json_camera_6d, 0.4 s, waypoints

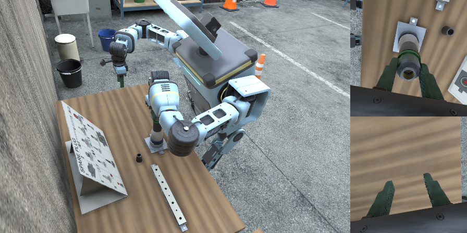R -316 -198 1349, -9 73 68, -41 -65 64, 52. L -82 -4 1106, -9 74 67, -89 25 -39, 37. Base. Camera 954, 8 -74 -67
{"right": {"position": [-0.316, -0.198, 1.349], "rotation": [-0.906, 0.226, -0.357, -0.414, -0.646, 0.641], "gripper": 0.052}, "left": {"position": [-0.082, -0.004, 1.106], "rotation": [0.451, 0.630, -0.632, -0.889, 0.248, -0.386], "gripper": 0.037}, "base": [0.000, 0.000, 0.000]}

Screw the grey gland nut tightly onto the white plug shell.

{"right": {"position": [-0.316, -0.197, 1.349], "rotation": [-0.906, 0.226, -0.357, -0.414, -0.646, 0.641], "gripper": 0.052}, "left": {"position": [-0.082, -0.004, 1.106], "rotation": [0.451, 0.629, -0.633, -0.887, 0.242, -0.393], "gripper": 0.027}, "base": [0.000, 0.000, 0.000]}
